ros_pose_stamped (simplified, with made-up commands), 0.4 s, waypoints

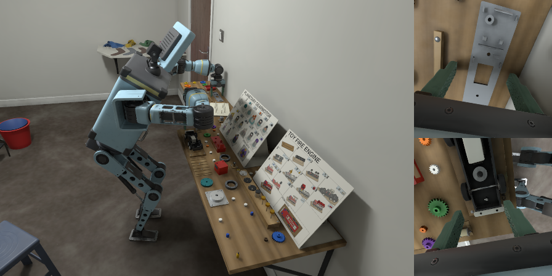R 336 -28 75, 0 -1 -100, -97 -26 0, 64. L 524 623 20, 0 0 -100, 97 24 0, 80. Base. Camera 375 -1481 871, 3 86 -51, 100 -2 4
right_pose: {position: {x: 0.3357, y: -0.0275, z: 0.0745}, orientation: {x: 0.793, y: -0.609, z: 0.006, w: 0.004}}
right_gripper: {position: 0.0642}
left_pose: {position: {x: 0.5236, y: 0.6231, z: 0.0202}, orientation: {x: 0.615, y: 0.788, z: 0.000, w: 0.002}}
left_gripper: {position: 0.0803}
base: {forward: 0.0000, left: 0.0000, turn_left: 0.000}

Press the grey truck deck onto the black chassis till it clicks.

right_pose: {position: {x: 0.4043, y: -0.1134, z: 0.0778}, orientation: {x: 0.793, y: -0.609, z: 0.004, w: 0.004}}
right_gripper: {position: 0.0302}
left_pose: {position: {x: 0.5240, y: 0.6222, z: 0.0112}, orientation: {x: 0.617, y: 0.787, z: 0.001, w: 0.002}}
left_gripper: {position: 0.0403}
base: {forward: 0.0000, left: -0.0001, turn_left: 0.000}
